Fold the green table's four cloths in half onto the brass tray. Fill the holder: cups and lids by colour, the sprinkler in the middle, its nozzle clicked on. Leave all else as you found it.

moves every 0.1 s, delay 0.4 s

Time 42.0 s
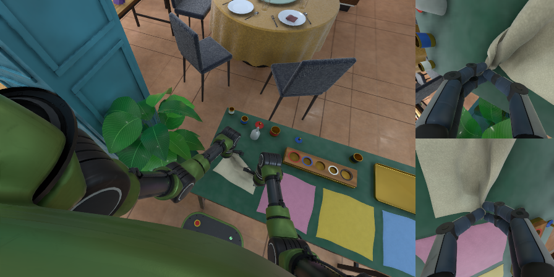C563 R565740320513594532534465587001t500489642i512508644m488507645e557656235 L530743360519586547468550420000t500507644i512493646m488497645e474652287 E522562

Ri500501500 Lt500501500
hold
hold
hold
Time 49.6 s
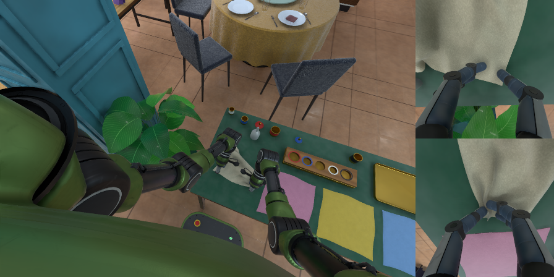C563 R558748310500600500543500590004t500497646i512511647m488526646e559653249 L519748336500600500451500413026t500529646i512496646m488476646e480648294 E522562

R499502498 L499502499m500504499
Ri500479491 Lt500483493m500505499
Li500515492
Lt500482492m500506498
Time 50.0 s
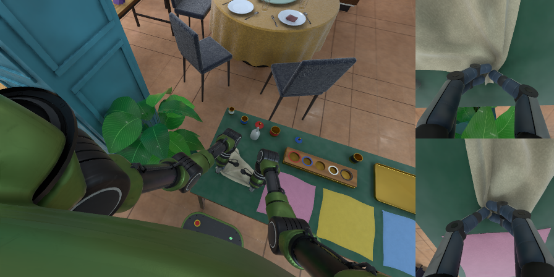C563 R558749309500600500543500590000t500500644i512511646m488513643e558653248 L519749335500600500451500413000t500515642i512503643m488495641e480648294 E522562

hold
hold
R499503498
hold
R499502498
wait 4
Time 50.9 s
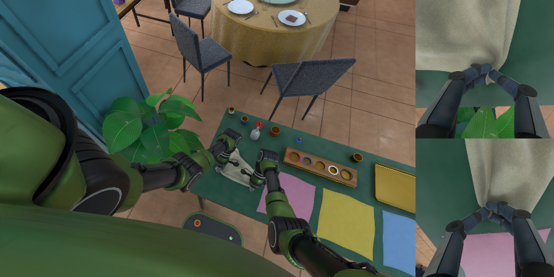C563 R558749310500600500543500590000t500500644i512511646m488513643e559653249 L519749336500600500451500413000t500515642i512503644m488495642e480648295 E522562

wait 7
R498497499501500501500 L500497498500500498500
R498492500503500502500 L500491498501500496500
R498484501507500502500 L501483497503499494500
R499477501510499501500 L502477497505499492500t500482492m500505498
R500475500511499500500i500479490 L502474496507498491500
R501474500512499498500 L501474496509498491500
R502475501512498497500 L501474497510498492500t500482492
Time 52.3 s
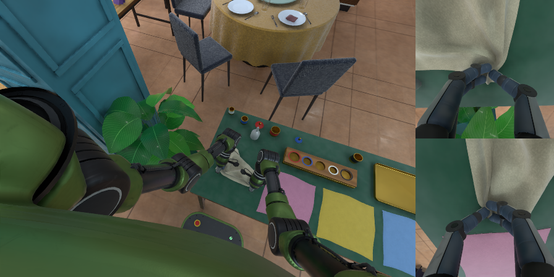C563 R558748309499600501543499590000t500501644i512510646m488513643e558654247 L519748335502600500451501413000t500515643i512503644m488497641e478649293 E522562

R503476502513498497500 L501475498510498492500
R504477503513498497500 L502476499510499492500
R504477503513499496500 L501476499511499492500t500482491m500505498
R503476502513499496500 L501476498511498492500
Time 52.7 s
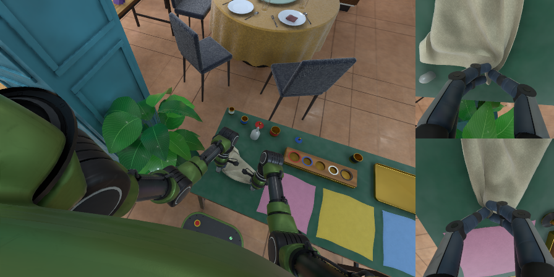C563 R558740310499599513542489590000t500501644i512510646m488513643e558656237 L520740335511599508454512412000t500514643i512503645m488497641e470653283 E522562

R503476501512498496500 L500476497511498492500
R503475501512498497500 L500475497510498493500
R503474502512498497500 L500475498510499493500
R503473502511499496500 L501473498510499494500
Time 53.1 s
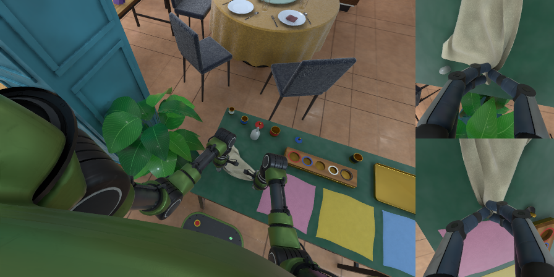C563 R559732312502596528540474588000t500501644i512510646m488513643e557657228 L521732335520596520457527414000t500514643i512502645m488497641e463656274 E522562

R503473501510499496500 L501472498509499495500i500517490
R502472501509499496500 L501471497509499496500
R502472501509499496500 L500472497509499496500
R502471501509500496500 L500472497509499496500
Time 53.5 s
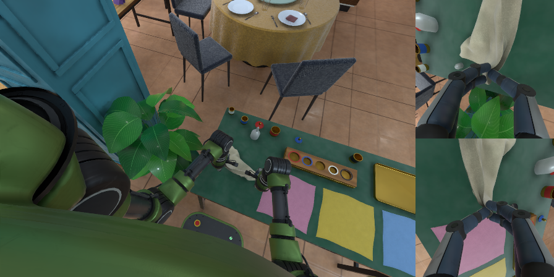C563 R561724313505591541537460584000t500501644i512510646m488513643e556657220 L521723335527591532461540417000t500514643i512502645m488497641e457657267 E522562

R502471501509500496500 L500472497508499496500
R502471501509500497500 L500471497508499496500
R502472501508499497500 L500471497508499496500
R502472501508499497500 L500471497509498497500
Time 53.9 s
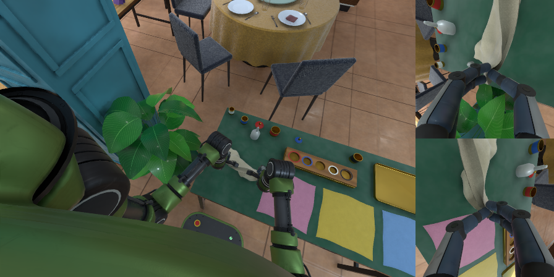C563 R562714314508586551534450580000t500501644i512510646m488513643e555657214 L522714334532585541465551422000t500514643i512502645m488497641e452657262 E522562

R501472501508499496500 L500472497509499497500
R501471500508499496500 L500472497508499497500
R501471500508499496500 L499471497508499496500
R501471500508500497500 L499471497508499496500
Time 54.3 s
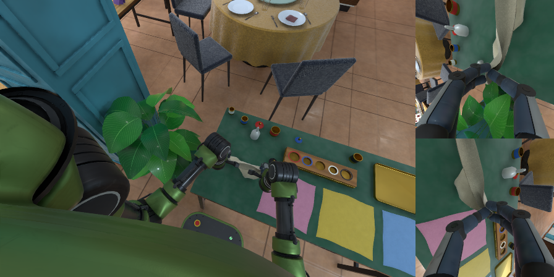C563 R563704315511580559531441574000t500501644i512510646m488513643e555656209 L522704334535580550468560426000t500514643i512502645m488497641e448657258 E522562

R501472500508500497500 L499472497508499496500
R501473500508500497500 L499473497507499497500
R501475500507499497500 L499476497506499497500
R501481500506499498500 L500481497505499498500
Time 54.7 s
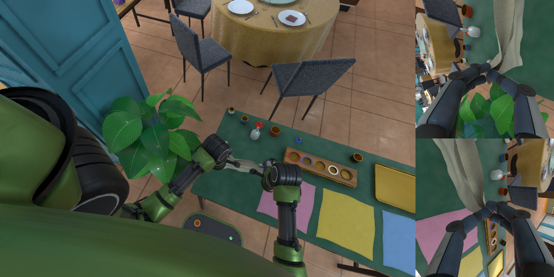C563 R563695316514574566528433569000t500501644i512510646m488513643e555656206 L522695334537573558472568432000t500514643i512502645m488497642e445656255 E522562

R500487499 L499487498504499498500
R500493499502500499500 L499492499
hold
hold
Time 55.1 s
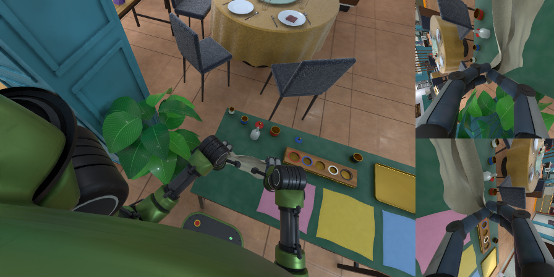C562 R564685316516567573525426563000t500501644i512510646m488514643e555655203 L522685333539567564475574438000t500514642i512502645m488497642e442656253 E522562

R499499500
hold
hold
hold
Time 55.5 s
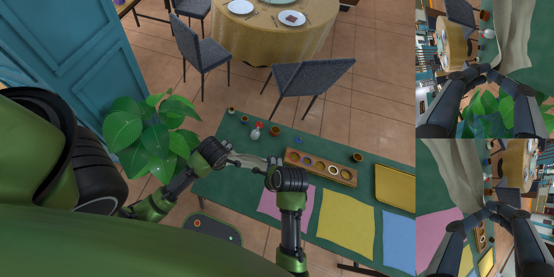C562 R564682316516564575524424560000t500501644i512510646m488514643e555655202 L522682333539564566477577440000t500514642i512502645m488497642e441656253 E522562

hold
hold
hold
hold
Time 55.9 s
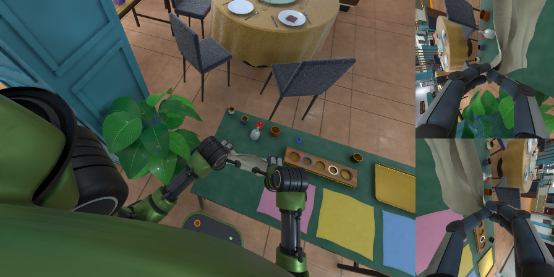C562 R564682316517564575524424560000t500501644i512510646m488514643e556655202 L522682333539564566477577440000t500514642i512502645m488497642e441656253 E522562

hold
hold
hold
hold
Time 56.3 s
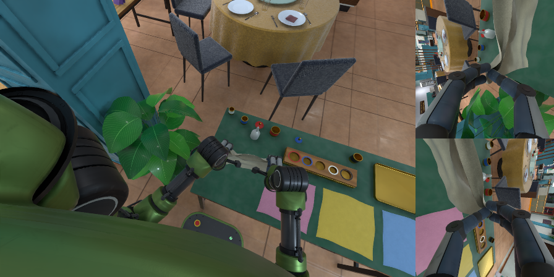C562 R564682316517564575524424560000t500501644i512510646m488514643e555655202 L522682333539564566477577440000t500514642i512502645m488497642e441656253 E522562

hold
hold
hold
hold
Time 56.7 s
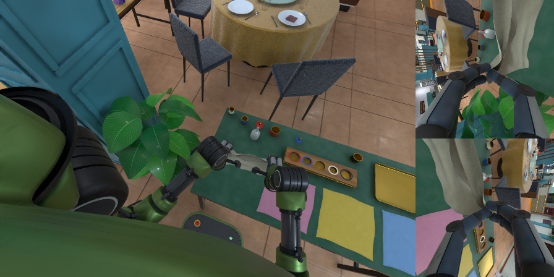C562 R564682316517564575524424560000t500501644i512510646m488514643e555655202 L522682333539564566477577440000t500514642i512502645m488497642e441656253 E522562

hold
hold
hold
hold
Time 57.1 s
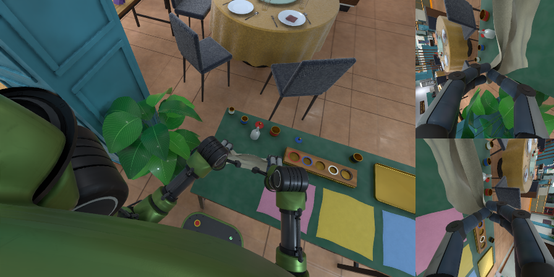C562 R564682316517564575524424560000t500501644i512510646m488514643e555655202 L522682333539564566477577440000t500514642i512502645m488497642e441656253 E522562

hold
hold
hold
hold
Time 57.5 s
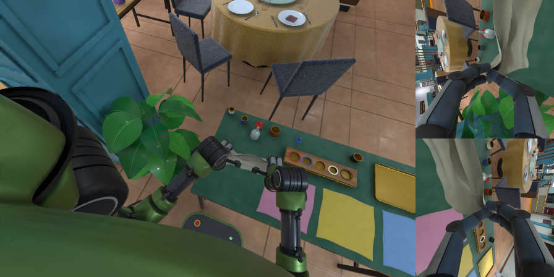C562 R564682316517564575524424560000t500501644i512510646m488514643e555655202 L522682333539564566477577440000t500514642i512502645m488497642e441656253 E522562

hold
hold
hold
hold
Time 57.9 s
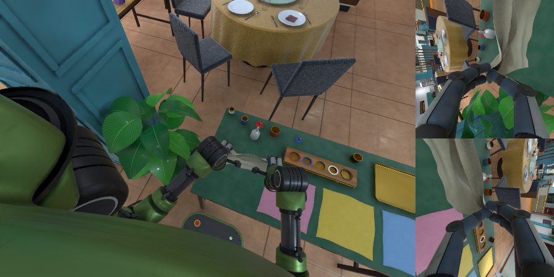C562 R564682316517564575524424560000t500501644i512510646m488514643e555655202 L522682333539564566477577440000t500514642i512502645m488497642e441656253 E522562

hold
hold
hold
E494500
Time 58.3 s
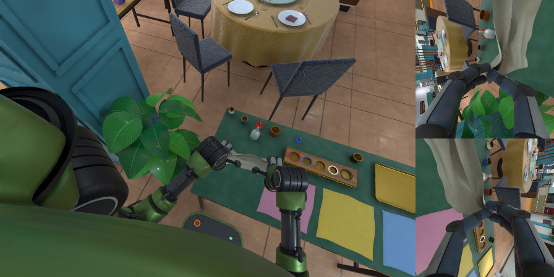C562 R564682316517564575524424560000t500501644i512510646m488514643e555655202 L522682333539564566477577440000t500514642i512502645m488497642e441656253 E522562

E473499
E442498
E408497
E381496
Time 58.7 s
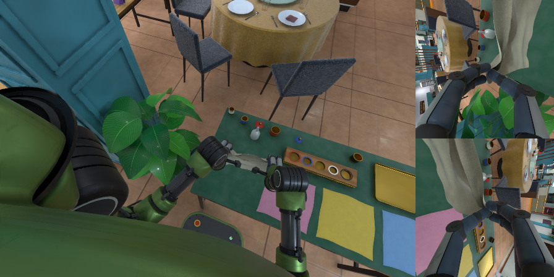C562 R564682316517564575524424560000t500501644i512510646m488514643e556655202 L522682333539564566477577440000t500514642i512502645m488497642e441656252 E522562

E366495
E367495
E382496
E411497
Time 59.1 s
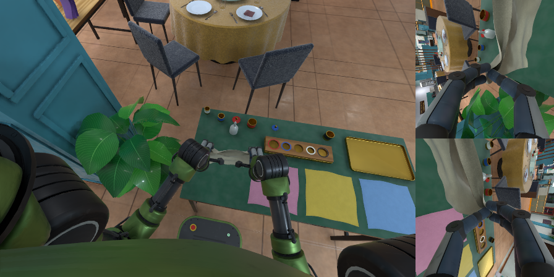C562 R540682330497564577508424564000t500501644i512510646m488514643e561655217 L495682335521564574493577436000t500514642i512502645m488497642e437656236 E507561

E447498
hold
hold
hold
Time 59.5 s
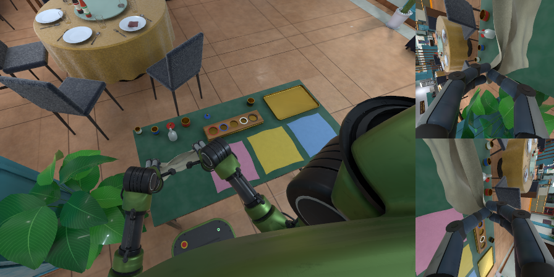C561 R483682336457564564473424559000t500501644i512510646m488514643e560655251 L442682316479564574527577442000t500514642i512502645m488497642e444656202 E475560

hold
hold
hold
hold
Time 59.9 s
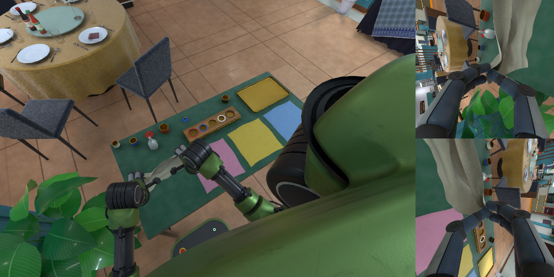C561 R470683332449564557465424555000t500501644i512510646m488514643e557655258 L432682308470564571535577446000t500514642i512502645m488497642e449656195 E468560

B500497500
B500493500
B500488500
B500483500
B500478500
B500473500
B501468501
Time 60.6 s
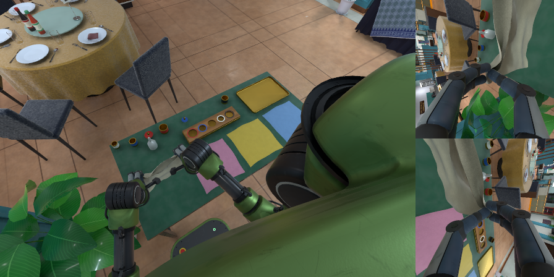C560 R470683333449564558465424555000t500501644i512510646m488514643e558655259 L432682308470564571535577446000t500514642i512502645m488497642e450656196 E468560

B501464501
B500461500
B500457500
B500452500
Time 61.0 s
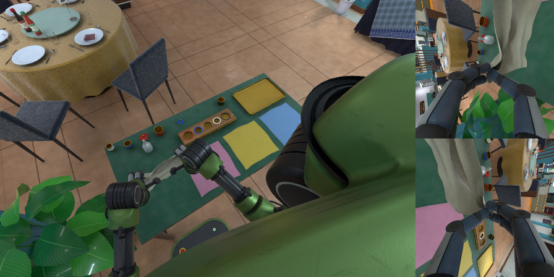C561 R470683333449564557465424555000t500501644i512510646m488514643e558655259 L432682308470564571535577446000t500514642i512502645m488497642e449656196 E468560

B501448501
B501446501
B501443500
B500440500
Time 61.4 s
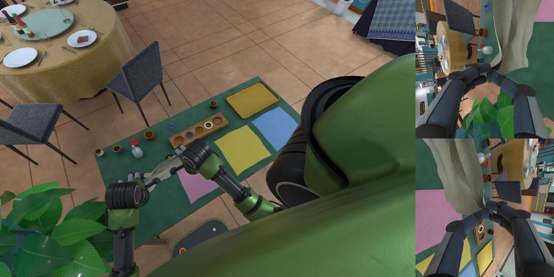C561 R470683332449564557465424555000t500501644i512510646m488514643e558655258 L432682308470564571535577446000t500514642i512502645m488497642e449656195 E468560

B500437501
B500435501
B501433500
B501431500
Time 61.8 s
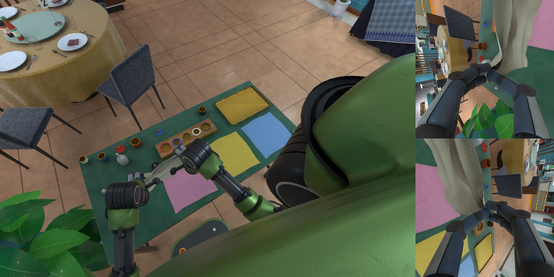C561 R470683332449564557465424555000t500501644i512510646m488514643e557655258 L432682308470564571535577446000t500514642i512502645m488497642e449656195 E468560

B501430501
B500429501
B500429501
R501499499 B501429501
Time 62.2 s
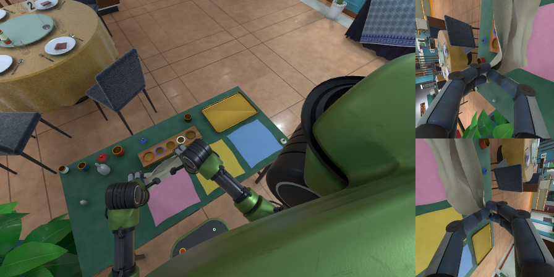C561 R470683332449564557465424555000t500501644i512510646m488514643e560655261 L432682308470564571535577446000t500514642i512502645m488497642e452656197 E468560

B501429501
B501429500
B500430500
B500431500
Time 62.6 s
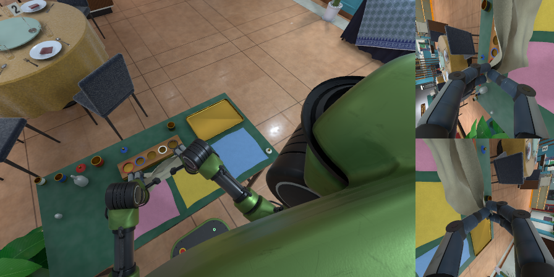C561 R470683332449564557465424555000t500501644i512510646m488514643e557655258 L432682308470564571535577446000t500514642i512502645m488497642e449656195 E468560

B501433501
B501435501
B500437501
B500439500
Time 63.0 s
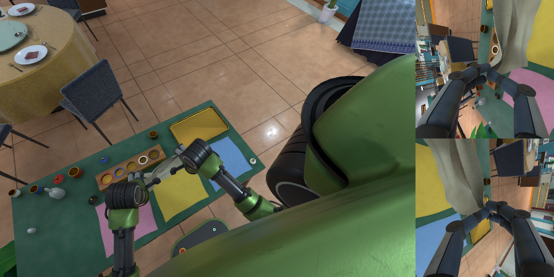C561 R470683332449564557465424555000t500501644i512510646m488514643e557655258 L432682308469564571535577446000t500514642i512502645m488497642e449656195 E468560

B501442500
B501445501
B500448501
B500451500
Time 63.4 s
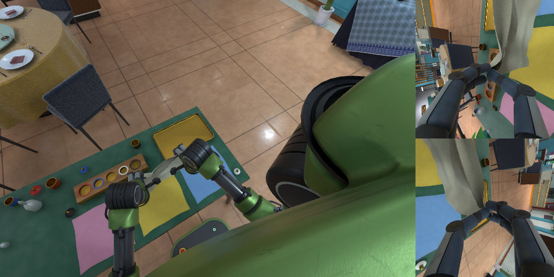C561 R470683332449564557465424555000t500501644i512510646m488514643e557655258 L431682308469564571535577446000t500514642i512502645m488497642e448656195 E468560

B501455500
B501459501
B500464501
B500468500
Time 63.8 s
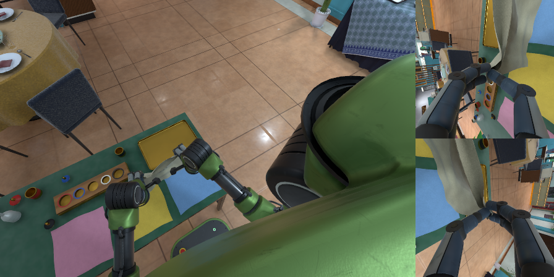C561 R470683332449564557465424555000t500501644i512510646m488514643e557655258 L431682308469564571535577446000t500514642i512502645m488497642e448656195 E468560

B500473500
B500477500
B500482500
B500486500
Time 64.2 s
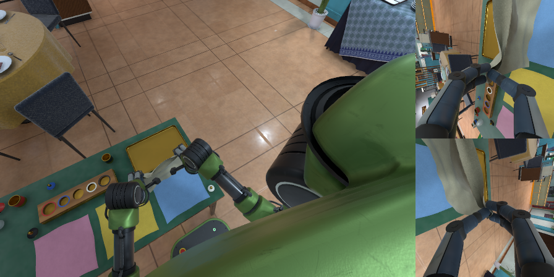C561 R469683332449564557466424555000t500501644i512510646m488514643e556655258 L431682308469564571535577446000t500513642i512502645m488497642e448656195 E468560

B500491500
hold
hold
hold
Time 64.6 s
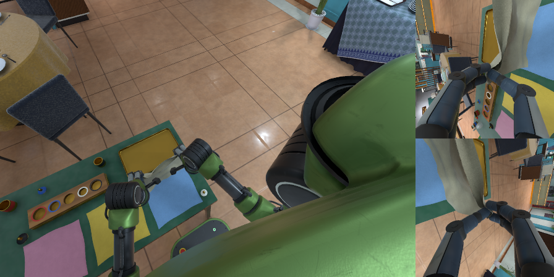C561 R469683332449564557465424555000t500501644i512510646m488514643e556655258 L431682308469564571535577446000t500513642i512502645m488497642e448656195 E468560

hold
hold
hold
hold
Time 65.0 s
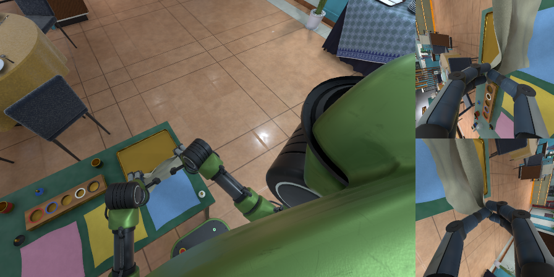C561 R469683332449564557465424555000t500501644i512510646m488514643e556655258 L431682308469564571535577446000t500513642i512502645m488497642e448656195 E468560

hold
hold
hold
hold
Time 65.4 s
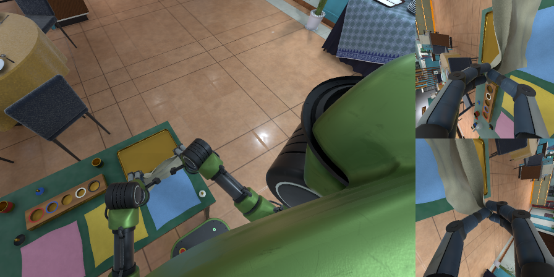C561 R470682333449564557465424555000t500501644i512510646m488514643e557655258 L432682308470564571535577446000t500513642i512502645m488497642e449656195 E468560

hold
hold
hold
hold
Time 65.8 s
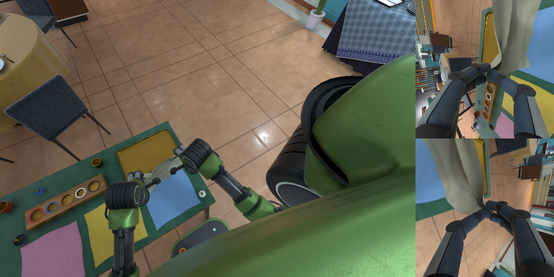C561 R470683332449564557465424555000t500501644i512510646m488514643e557655258 L432682308469564571535577446000t500513642i512502645m488497642e449656195 E468560

hold
hold
hold
hold
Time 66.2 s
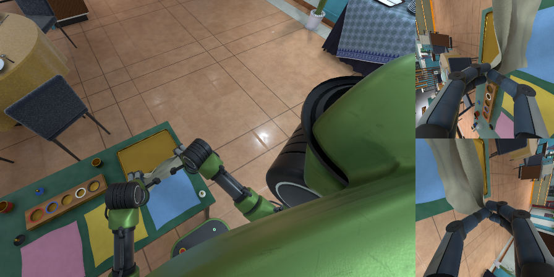C561 R470683332449564557465424555000t500501644i512510646m488514643e557655258 L432682308469564571535577446000t500513642i512502645m488497642e449656195 E468560

hold
hold
hold
hold
